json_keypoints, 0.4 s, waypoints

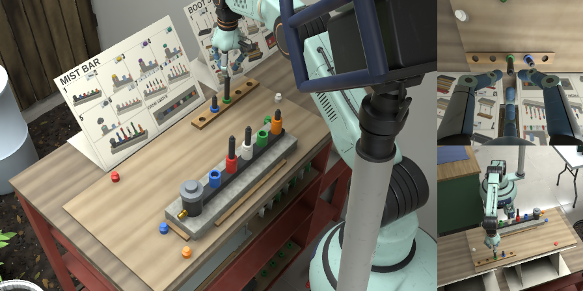R 603 -220 158, -1 1 -100, 49 87 0, 32, tips 0 -24 147, 21 12 146, -21 12 146. Base. Camera -176 682 1082, 46 -51 -73, -74 -67 0
{"arm": {"points": [605.2, -220.6, 278.0, 590.6, -242.5, 158.1, 616.3, -197.4, 158.0], "thumb": [0.0, -23.8, 146.5], "index": [20.7, 12.0, 146.4], "middle": [-20.9, 12.0, 146.5]}, "base": [0.0, 0.0, 0.000]}

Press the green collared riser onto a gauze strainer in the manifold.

{"arm": {"points": [606.7, -221.0, 254.4, 590.7, -241.8, 134.4, 616.4, -196.7, 134.4], "thumb": [0.0, -23.4, 146.6], "index": [20.5, 11.8, 146.4], "middle": [-21.0, 12.0, 146.4]}, "base": [-0.2, 0.2, 0.000]}
